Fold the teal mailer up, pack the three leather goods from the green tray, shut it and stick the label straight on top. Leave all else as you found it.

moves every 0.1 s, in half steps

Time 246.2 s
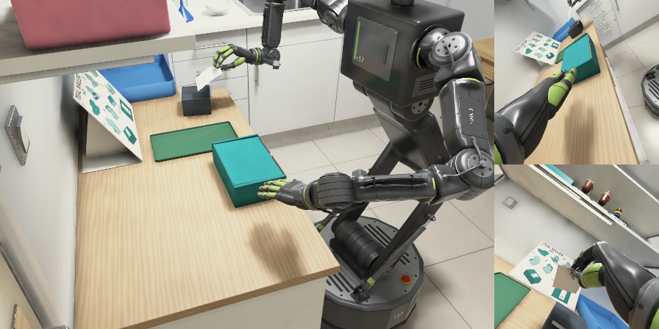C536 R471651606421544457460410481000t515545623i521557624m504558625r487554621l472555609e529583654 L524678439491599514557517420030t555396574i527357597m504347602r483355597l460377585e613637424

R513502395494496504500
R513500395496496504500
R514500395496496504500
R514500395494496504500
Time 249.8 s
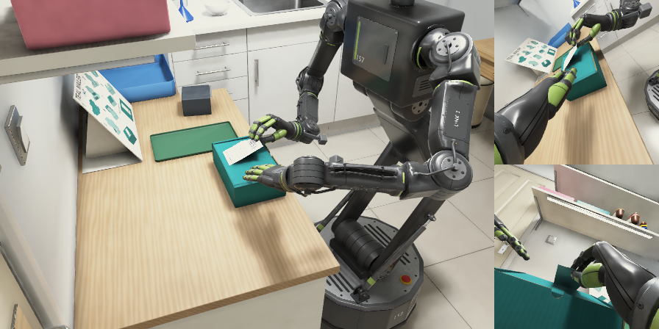C536 R504670515425524439470405500000t515545623i521556624m504558624r487553621l472555609e556673619 L513679458491598515551517416030t555396574i527357597m504347602r483355597l460377585e601641429

R504512502 L450496594500510500500e435504533
L450498592500510502500e433502537
L453498586500510502500e437504539
L460504575500508500500e445504540
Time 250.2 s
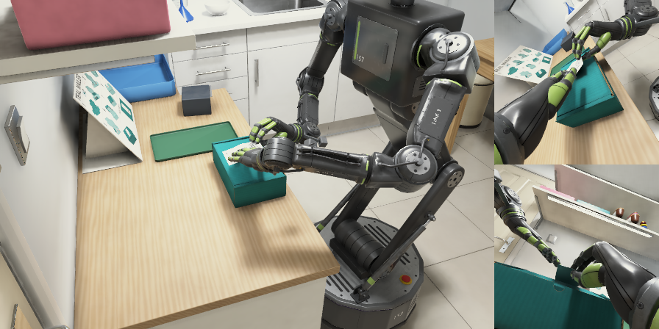C536 R504672515425524439470405500000t515545623i521556624m504558624r487553621l472555609e556673619 L502679479493598516544517412030t555396574i527357597m504347602r483355597l460377585e586642437

R502498502 L478518546
L496532520
L506534504500500502500
L504526500
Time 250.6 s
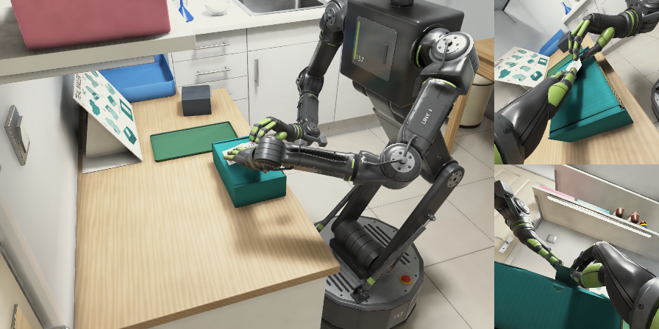C536 R504672515425524439470405500000t515545623i521556624m504558624r487553621l472555609e556673619 L499685485493599516543517411030t555396574i527357597m504347602r483355597l460377585e583644442

L502522500
L502520500
L502520500m500501501
L504524500m500501502
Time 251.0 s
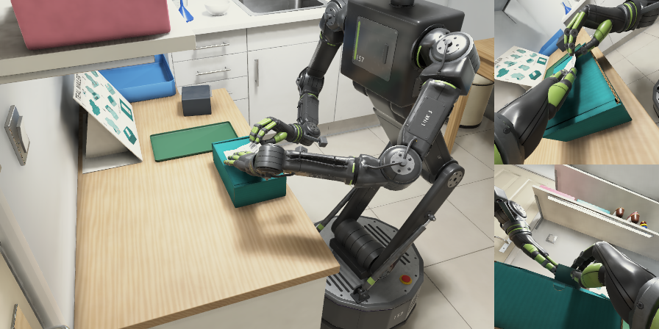C536 R504672515425524439470405500000t515545623i521557624m504557624r487553621l472555609e556673619 L499689485492598517543518411031t555396574i527354594m505346600r483355597l460377585e583646443

L504528500i500503504m499501502
L504530500r499502502
L504526502m499504505
Lm499506507r499504505
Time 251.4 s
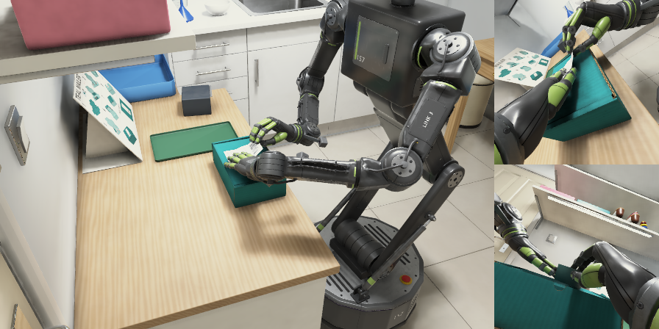C536 R504672515425524439470405500000t515544623i521557624m504557624r487553621l472555609e556673619 L499691485490597520542522412035t555396574i527352590m505342596r483352593l460377585e584648444

Lm499507508r499504505
Li500507509
Rt501506498i500496499 Li500508510m498506508r499506507
R500494500t500502500i500499500m500499500 Li500509510m498506508
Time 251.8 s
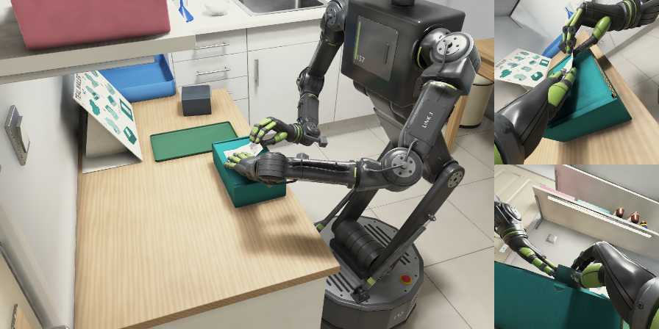C536 R504672515425524439470405500000t515544623i521557624m504556624r487553621l472555609e556673619 L498691485489597521542523412034t555396574i527352591m505343597r483352594l460377585e584648444

R500490502t500499500i500501500m500501500r500501500l500501500 Li500509511m498508509r499507508
R502488502t501498500i500503500m500504500r500504500l500504500 Li499510511m498509510
R504490502t501498499i500506500m500506500r500506500l500506500 Li499511512m498510511r499507508
R506492502t501494499i500504501m500504501r500508500l500508500 Li499511511
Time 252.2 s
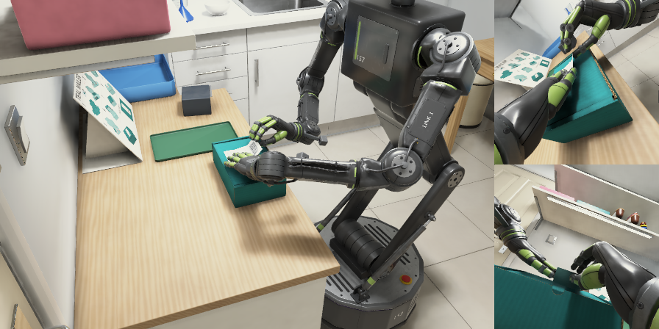C536 R504671515425524439470405500010t513536625i521560625m504560624r487557621l472559609e556673619 L498691485489597521542524412032t555396574i527355595m504344599r482354596l460377585e584648444

R510496505t502495498i500501500r500506500l500506500 Li499511511m499510511
R512498505t503497498 Li500511511m499510511r500506506
R514500505i500500501 Lm499510511r500506506
R514498505t503505498i500501500m500501500 Lm499510511
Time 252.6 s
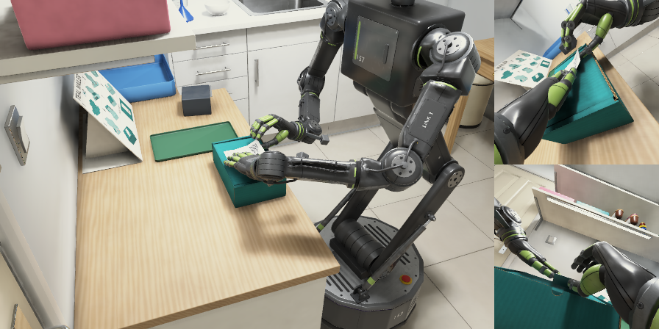C536 R505670515424524439470405500022t513525624i521561625m504562625r487563621l472565609e557673620 L498690486488597521542524412031t555396574i527356596m504345601r482356598l460377585e584648444

R514498505t504507498 Li499511511
R516498505t504509498 Lm498509510
R516498505t504510498 Lm498510510r499505505
R516496505t505511498 Lm498511510
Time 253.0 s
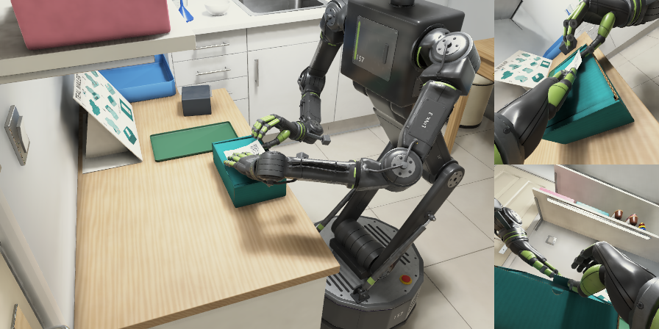C536 R506670516424524439470405500022t513526624i521562625m504563625r487563621l472565609e558673620 L498690486488597522541525412030t555396574i527356596m505346601r483356598l460377585e584648444

R518496505t505511498
R518498505t505511498 Lm498510510
R510500505t500501501 Lr499504505
R506502502t497497501 Li499509509
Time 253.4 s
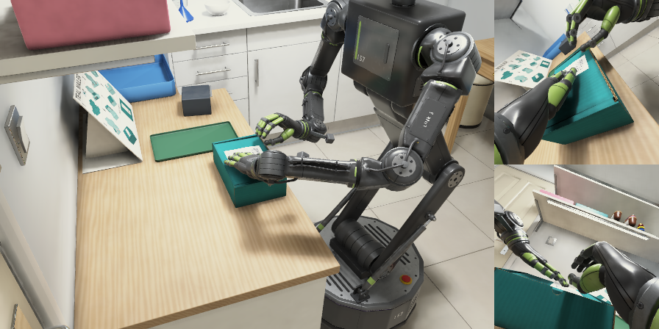C536 R509670517424524439470405500012t518536623i521562625m504563625r487563621l472565609e559673622 L498690486488597521542524412030t555396574i527358598m504346601r482356598l460377585e584648444

R504502502t497496501 Lm499511511r500504504
R506500502t498497501 Lr500504504
R508500503e498498504
Li499509508
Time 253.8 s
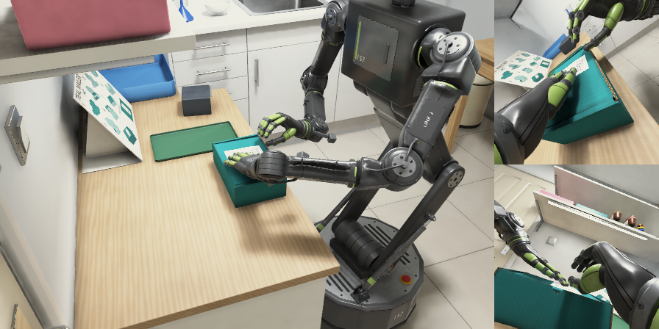C536 R511670518425524439470405500017t515531624i521562625m504563625r487563621l472565609e560672622 L498690486488597521542524412030t555396574i527357598m504346601r482356598l460377585e584648444

Li499508508m499511512
Lm499512512
Lr500503504
L504526494m499511511
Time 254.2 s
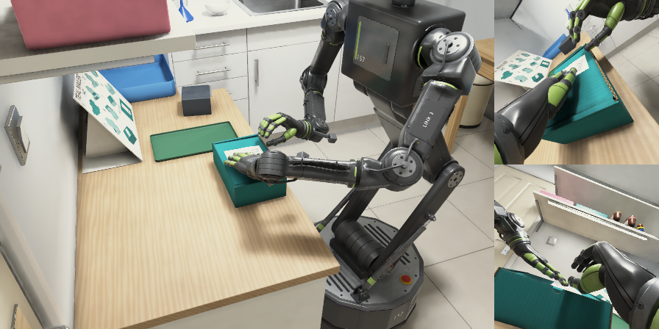C536 R511670518425524439470405500017t515531625i521562625m504563625r487563621l472565609e559672622 L498690486488597521542524412030t555396574i527357598m504346601r482355598l460377585e584648444

Lm499512512
R498500498 Li499508508r500503503
R496502496 Lm499513513
Li499507507
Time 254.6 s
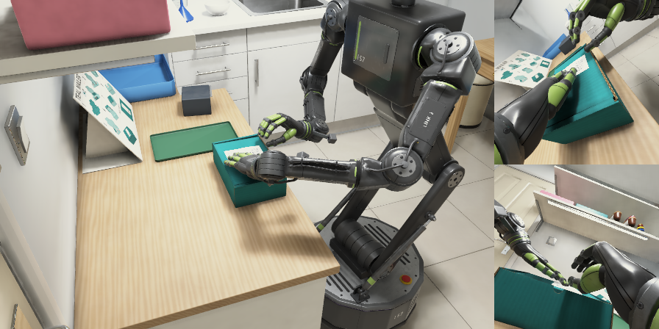C536 R511670517425524439470405500017t515531625i521562625m504563625r487563621l472565609e559672622 L498690486488597521542524412030t555396574i527357598m504346601r482355598l460377585e584648444

R498500500
Lr501504503
Lm500514513
R508498503 L504518494
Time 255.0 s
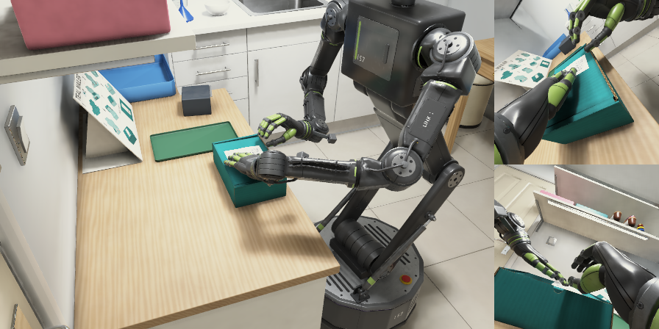C536 R511670517425524439470405500017t515531625i521562625m504563625r487563621l472565609e559672622 L498690486488597521542524412030t555396574i527357598m504346601r483356597l460377585e584648444

R527494508 L503500492r500503503
R538486525 L498482500i499506506m499514513r500502503
R536476553 L493470513i499504504m499513512
R514466573504496498500 L490478525492500495500i499503503m499511510r500499499
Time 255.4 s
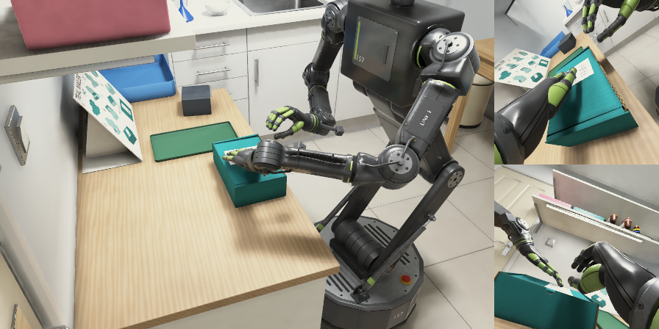C536 R518667526425525439469405499017t515531625i521562625m504563625r487563621l472565609e563670629 L497685488491598517542519411021t555396574i526363604m505357612r483358600l460377585e582646443

R481460583508492497500e464430593 L490506529i500495495m498509507r500497498
R449462580515486493500 L492530523i501493493m499503503r500497497
R428466568523480490500 L499542512m499502502
R417468560529478490500 L504544504m499502502r500499498
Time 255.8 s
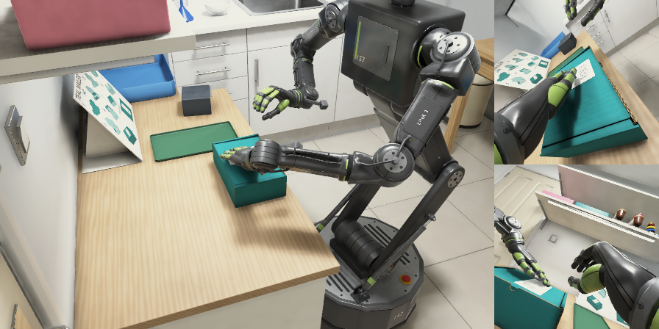C536 R509660540433536435465407485017t515531625i521562625m504563625r487563621l472565609e551650649 L495688491490598519542521412028t555396574i526357598m504350606r483357600l460377585e580647446

R411468559529476490500 Lm500504504r500498497
R411468559529476488500 L504516502m500506506
R411468559529478488500 L504494502m500507508
R421470554527480490500 L512478505r499500498
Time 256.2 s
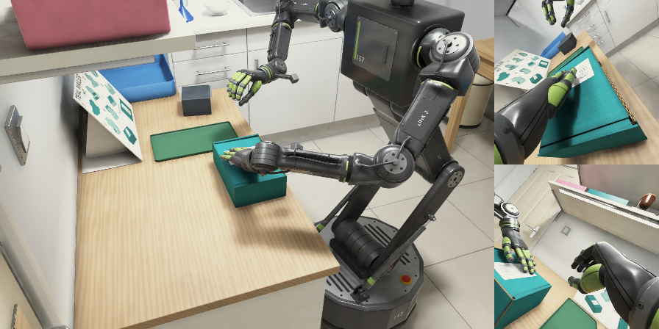C536 R488654553452558434464418455017t515531625i521562625m504563625r487563621l472565609e537614660 L496688492491598519542521412029t555396574i527356597m503348604r483357600l460377585e581648446

R442476542521484494500 L531470511e508482477
R466484527512492495500 L551472514m502505504r500500499
R489490511 L563482515m501498498
L559502517m501494494r500500499
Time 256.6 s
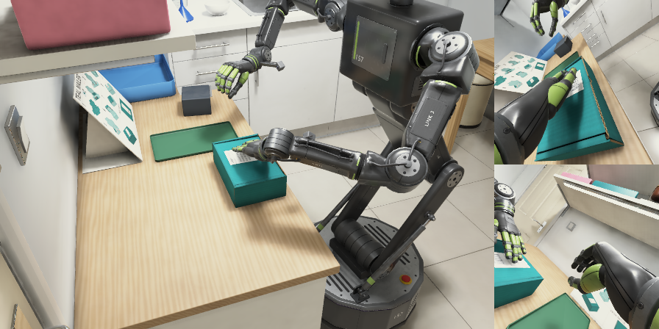C536 R482651558458564436464423447017t515531625i521562625m504563625r487563621l472565609e535599660 L506684495492598516542517411028t555396574i527356597m504351607r483359603l460377585e586647441

L541522511m500494494r500496495
R500500500500500500500 L524534506
R500500500 L510536503m500499498
L504530500
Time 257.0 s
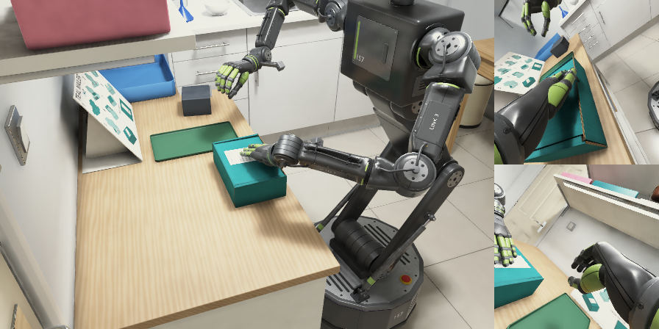C536 R482652558458564436464423447017t515531625i521562625m504563625r487563621l472565609e535599660 L510690496491598517542519412031t555396574i527356596m505344599r483355597l460377585e591650440

L504524500r499499498
L504508500i500501500m500502502r500504504
L504486500i500501501m500502503r499501500
L507470489i500501501m500502503r500504503
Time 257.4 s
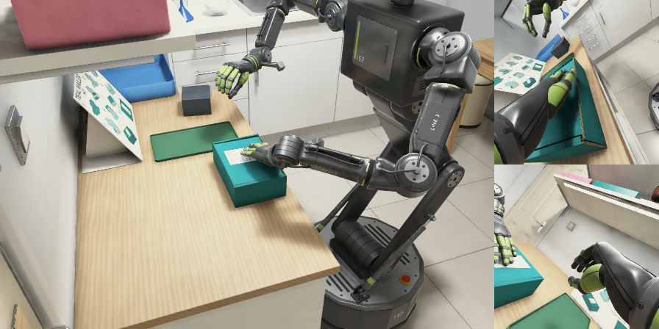C536 R482652558458564436464423447017t515531625i521562625m504563625r487563621l472565609e535599660 L510689496491598518542520412031t555396574i527356596m504345600r482356599l460377585e592650440

L513466467m500502503r500499497
L518478453r500500499
L517506457m500501501r500496495
L512528471
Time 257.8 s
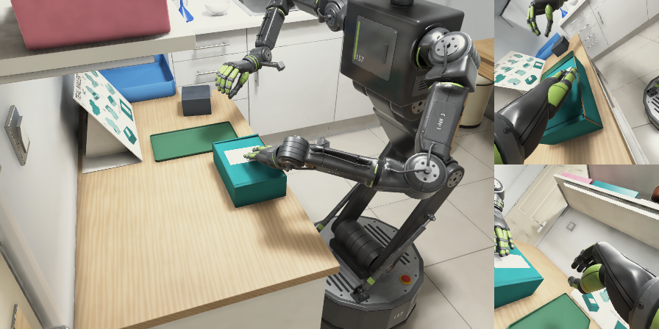C536 R482652558458564436464423447017t515531625i521562625m504563625r487563621l472565609e535599660 L513686488492598516542518411030t555396574i527356597m504347602r482359602l460377585e595648436

L505538486r500496495
L502532496
Lr499500499
L504510500m499502503
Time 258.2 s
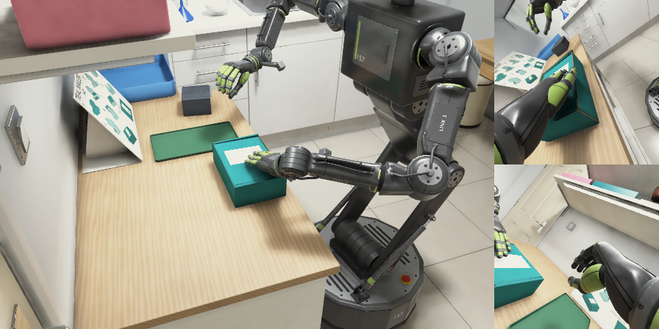C536 R482652558458564436464423447017t515531625i521562625m504563625r487563621l472565609e535599660 L514690487490598518542521412032t555396574i526355595m505344598r483354596l460377585e597650437

L502490500i500501502m499503504r499504504
L492472495m499504505r499502500
L473466490m500504505r499500498
L457470485i501500500m500501501r499499497
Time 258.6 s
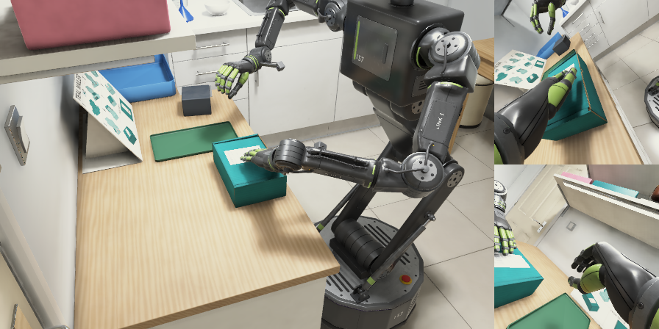C536 R482652558458564436464423447017t515531625i521562625m504563625r487563621l472565609e535599660 L509685485492598516542518411029t555396574i526356597m504348604r482356597l460377585e594647437

L447484482m500499499r500499499
L449502482r500500502
L463520487r500500501
L479532492i499500500
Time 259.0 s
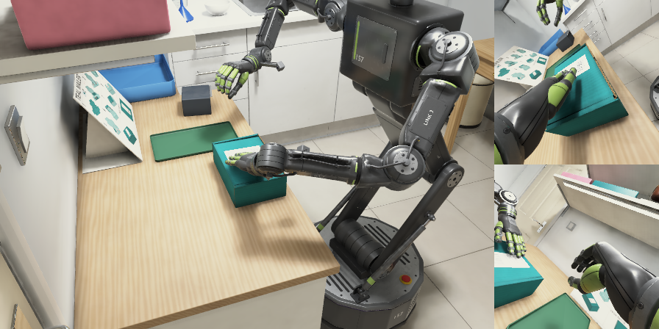C536 R482652558458564436464423447017t515531625i521562625m504563625r487563621l472565609e535599660 L499688482493598516542517411030t555396574i527356597m504346602r482356599l460377585e584645441

L494536498
L502530498m500501500r500499498
L504526498i500499499m499503503r499500499
L504510498i501499499r499501501
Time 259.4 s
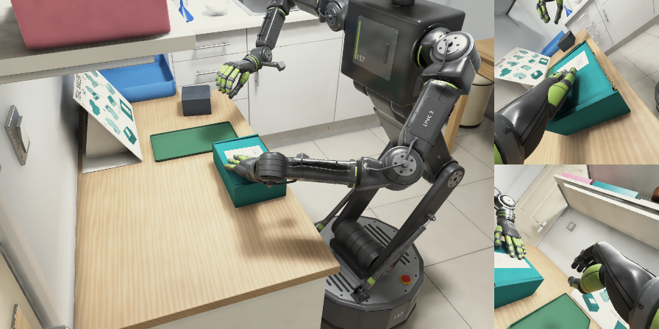C536 R482652558458564436464423447017t515531625i521562625m504563625r487563621l472565609e535599660 L499690482490598519542521412033t555396574i527354594m505343597r483353595l460377585e584647443

L504488498m499503504r498504504e495484490
L507466493m500503504r498502501
L516446475m500504505r498501499
L526436454m500502502r500498496
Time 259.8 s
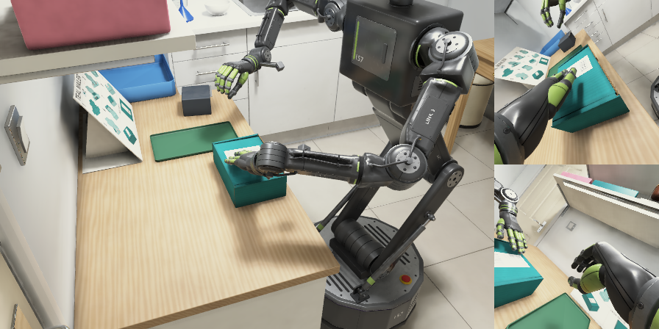C536 R481652558458564436464423447017t515531625i521562625m504563625r487563621l472565609e535599660 L500682478492598516542518411031t555396574i527354594m504347603r482358601l460377585e585643439

L536436433m500500501
L546440423498498498500m500499499
L554444422498490498500
L564448429498482498500
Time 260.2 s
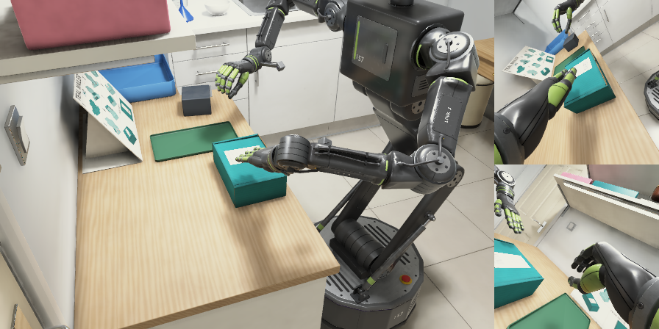C536 R482652558458564436464423447017t515531625i521562625m504563625r487563621l472565609e535599660 L509671464492599515546517413030t555396574i527354594m504349605r482358601l460377585e594638430

L575452438498474496500m500501500e588470451
L579454440496468496500m500501500
L581454442496468496500m500496495
L581454444496468496500
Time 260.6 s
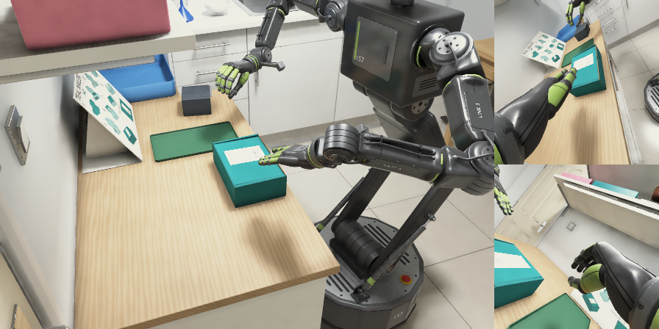C536 R482652558458564436464423447017t515531625i521562625m504563625r487563621l472565609e535599660 L526660450492599510564513424028t555396574i527354594m504352609r482358601l460377585e616630420

L581456444496466496500
L570460451496470496500
L553470464496478496500
L532480478498488498500m500501500
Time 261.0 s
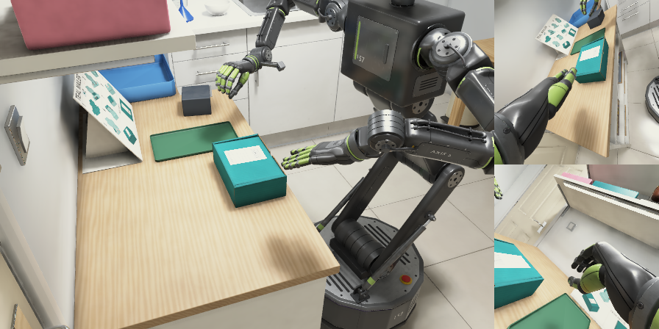C536 R482652558458564436464423447017t515531625i521562625m504563625r487563621l472565609e535599660 L542651439493600505580509441030t555396574i527354594m504350606r482358601l460377585e635620417

L513492491500496498500m500497496
R500498500
hold
hold
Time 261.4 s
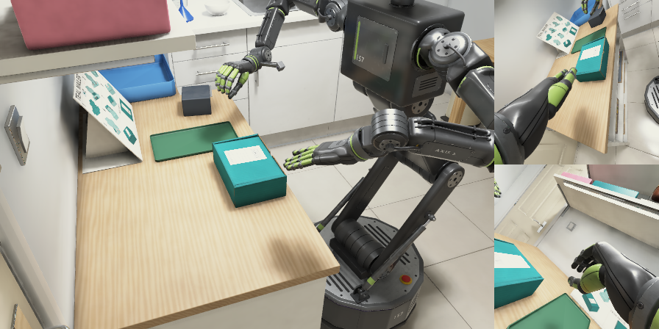C536 R482652558458564436464423447017t515531625i521562625m504563625r487563621l472565609e535599660 L543651438493600505581509442029t555396574i527354594m504350606r482358601l460377585e637619417

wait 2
R506496502
Lm500501500
R504498500 Lm500497496
hold
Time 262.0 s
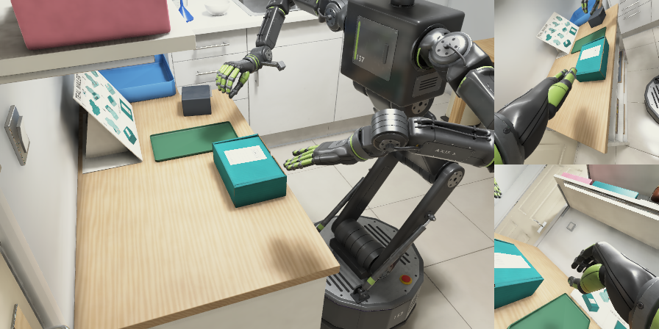C536 R482651558458564436464423447017t515531625i521562625m504563625r487563621l472565609e535598660 L543651438493600505581508442028t555396574i527354594m504352608r482358601l460377585e637619417

hold
hold
hold
hold
